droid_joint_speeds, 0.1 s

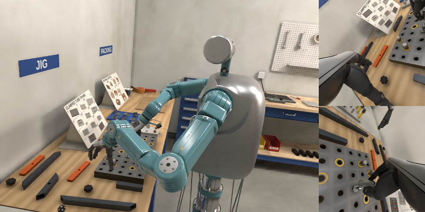R joints 75 20 -99 102 36 -58 43, 451 13 129, 16 -15 -98, 63 78 -1, 9, tips 15 29 124, 16 63 125, 7 45 64. L joints 24 56 -26 113 51 -65 16, 462 300 168, 0 0 -100, -94 34 0, 96, tips 15 12 123, 21 -106 124, 4 -106 125. Torso joints 430. Base. Camera 11 1108 733, 25 -92 -30, -95 -29 10

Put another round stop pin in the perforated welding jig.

[0.00, -0.27, -0.21, 0.19, -0.56, -0.27, -0.07, 1.00, 0.000, 0.000, 0.000, 0.000, 0.000, 0.000, 0.000, 0.000, 0.000, 0.00, 0.00, 0.00, 0.01, -0.01, 0.00, 0.01, 0.00, 0.000, 0.000, 0.000, 0.000, 0.000, 0.000, 0.000, 0.000, 0.000, 0.000, 0.000, 0.000, 0.00]
